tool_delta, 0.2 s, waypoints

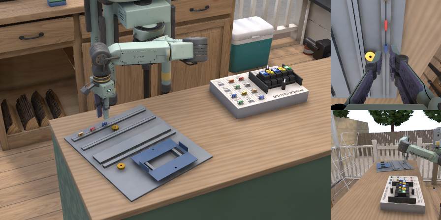R -209 1072 1542, 0 100 0, -63 0 77, 14. Base. Camera 2005, 1 56 83, 100 -2 0

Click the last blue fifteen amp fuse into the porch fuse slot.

R502500518500501500500 B500500500
